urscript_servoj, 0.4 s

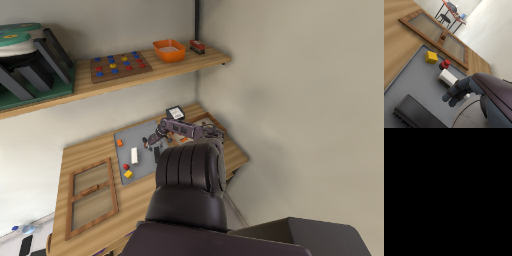R joints -22 45 24 80 82 -56 -59, 323 -467 97, 0 1 -100, 93 38 0, 44, tips 12 11 105, 20 67 106, 6 68 105, -8 34 56, -18 33 50. Torso joints 895. Base. Head -83 49. Camera 59 -82 753, 8 -65 -75, -99 -12 0
servoj([-0.3806, 0.7925, 0.4151, 1.3933, 1.4344, -0.9818, -1.0311])
rq_move(115)
set_thumb([0.012, 0.011, 0.105])
set_index([0.020, 0.067, 0.106])
set_middle([0.006, 0.068, 0.105])
set_ring([-0.008, 0.034, 0.056])
set_little([-0.018, 0.033, 0.050])
set_torso([0.895])
set_base([0.000, 0.000, 0.0000])
set_head([-1.4485, 0.8494])

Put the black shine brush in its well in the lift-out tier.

servoj([-0.3152, 0.7530, 0.3557, 1.3113, 1.4183, -0.9465, -1.0896])
rq_move(114)
set_index([0.020, 0.068, 0.106])
set_middle([0.006, 0.068, 0.106])
set_ring([-0.009, 0.034, 0.055])
set_little([-0.017, 0.033, 0.050])
set_base([0.000, 0.000, -0.0002])
